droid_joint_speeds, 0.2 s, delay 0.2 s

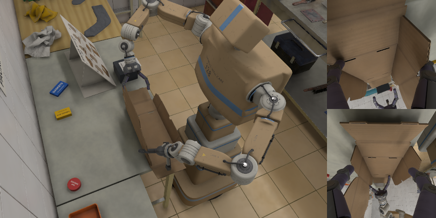R joints 104 54 -115 99 -40 30 -31, 420 -215 95, 4 65 -76, -100 6 1, 109, tips 0 -63 146, 0 62 147. L joints 79 41 -89 96 -47 3 -48, 456 118 37, 18 -60 -77, 96 -8 29, 126, tips 0 77 144, 0 -81 142. Torso joints 481. Base. Camera 728 680 1189, -28 -53 -80, -91 42 5

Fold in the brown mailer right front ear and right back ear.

[0.00, 0.00, 0.00, 0.00, 0.00, 0.00, 0.00, 0.13, 0.000, 0.000, 0.000, 0.000, 0.000, 0.000, 0.00, 0.00, 0.00, 0.00, 0.00, 0.00, 0.00, 0.00, 0.000, 0.000, 0.000, 0.000, 0.000, 0.000, 0.000, 0.000, 0.000, 0.00]
